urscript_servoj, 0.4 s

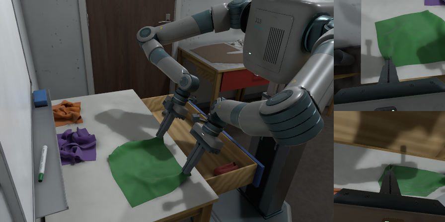R joints 70 32 -113 127 -152 83 -72, 503 -119 822, 47 0 -88, 0 100 0, 2. L joints 79 27 -124 126 30 -78 117, 504 118 821, 47 0 -88, -1 -100 0, 2. Torso joints 779. Base. Camera 911 714 1469, -40 -77 -49, -90 44 5
servoj([1.2263, 0.5500, -1.9652, 2.2102, -2.6486, 1.4565, -1.2529]) # right
rq_move(251) # right
servoj([1.3835, 0.4768, -2.1655, 2.2070, 0.5165, -1.3556, 2.0503]) # left
rq_move(252) # left
set_torso([0.779])
set_base([0.000, 0.000, 0.0000])

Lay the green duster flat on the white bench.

servoj([1.1661, 0.5392, -2.0015, 2.2245, -2.7551, 1.4949, -1.2062]) # right
rq_move(253) # right
servoj([1.3211, 0.4590, -2.2011, 2.2217, 0.4110, -1.4113, 2.1108]) # left
rq_move(255) # left
set_base([0.000, 0.000, 0.0003])
